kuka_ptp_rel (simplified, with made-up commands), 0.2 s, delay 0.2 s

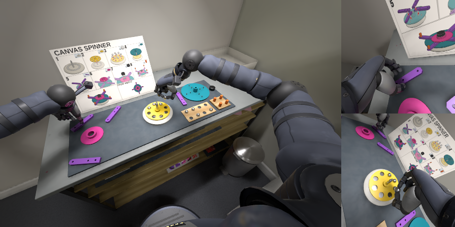R joints 78 48 -72 100 82 -63 2, 573 -151 964, 0 0 -100, 67 74 0, 5, tips 17 32 106, 18 60 108, 7 44 67, -10 42 59, -22 41 54. L joints 85 41 -92 91 49 -87 95, 633 265 900, 0 0 -100, -74 -68 0, 32, tips 15 -23 125, 24 -70 126, 6 -70 125, -10 -40 66, -21 -39 59. Torso joints 651. Base. Camera 126 -25 1362, 64 -22 -74, -32 -95 0

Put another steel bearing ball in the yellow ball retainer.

R: PTP_REL {A1 -1.66, A2 -4.09, A3 -1.29, A4 -1.60, A5 -3.28, A6 1.40, A7 1.67}
R: GRIP(1.5)
L: PTP_REL {A1 0.02, A2 -0.05, A3 -0.01, A4 0.02, A5 -0.01, A6 -0.07, A7 0.04}
L: GRIP(32.2)
